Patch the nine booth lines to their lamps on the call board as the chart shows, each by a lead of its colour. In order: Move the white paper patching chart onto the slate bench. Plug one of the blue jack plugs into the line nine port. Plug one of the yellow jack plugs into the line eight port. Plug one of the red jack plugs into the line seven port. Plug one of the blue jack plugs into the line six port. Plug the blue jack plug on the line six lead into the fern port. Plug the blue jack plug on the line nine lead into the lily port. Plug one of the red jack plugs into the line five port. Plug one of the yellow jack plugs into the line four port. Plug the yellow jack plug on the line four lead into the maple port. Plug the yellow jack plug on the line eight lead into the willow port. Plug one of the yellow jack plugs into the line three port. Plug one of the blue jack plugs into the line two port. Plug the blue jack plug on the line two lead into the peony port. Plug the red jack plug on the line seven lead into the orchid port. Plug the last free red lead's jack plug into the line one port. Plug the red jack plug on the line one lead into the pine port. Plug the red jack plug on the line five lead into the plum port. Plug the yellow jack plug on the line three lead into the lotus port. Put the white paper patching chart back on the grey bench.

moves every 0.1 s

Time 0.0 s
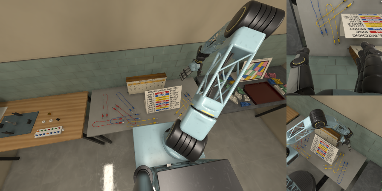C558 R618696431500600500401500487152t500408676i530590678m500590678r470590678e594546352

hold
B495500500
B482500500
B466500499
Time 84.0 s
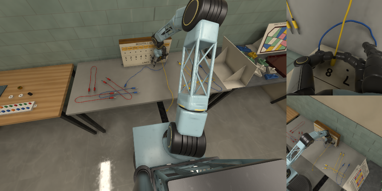C558 R544676469525594523409531472002t500485656i530594676m500511659r470596676e553543364

hold
hold
hold
hold
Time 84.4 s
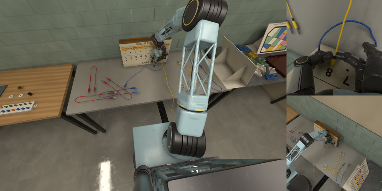C558 R544676469525594523409531472002t500485656i530594676m500511659r470596676e553543364

hold
hold
hold
hold
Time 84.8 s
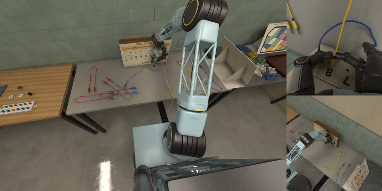C558 R544676469525594523409531472002t500485656i530594676m500511659r470596676e553543364

hold
hold
hold
hold
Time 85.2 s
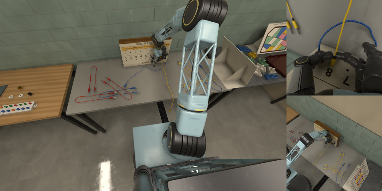C558 R544676469525594523409531472002t500485656i530594676m500511659r470596676e553543364

hold
hold
hold
hold
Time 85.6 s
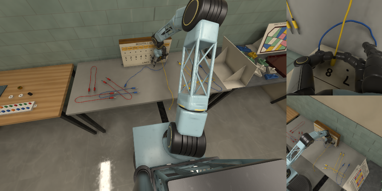C558 R544676469525594523409531472002t500485656i530594676m500511659r470596676e553543364

hold
hold
hold
hold
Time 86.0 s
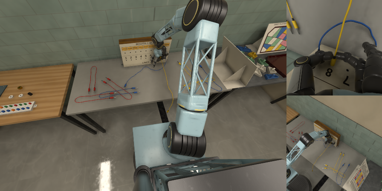C558 R544676469525594523409531472002t500485656i530594676m500511659r470596676e553543364

hold
hold
hold
hold
